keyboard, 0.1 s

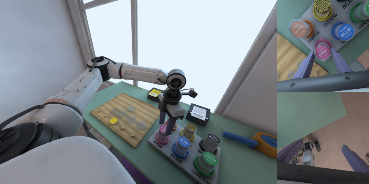R 462 229 -206, 0 100 0, 31 0 -95, 128. L 131 388 303, -1 100 0, 23 0 -97, 55. Base. Camera 502, 0 52 86, 100 0 0

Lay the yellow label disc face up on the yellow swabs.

L> a9 r7 w4 z5
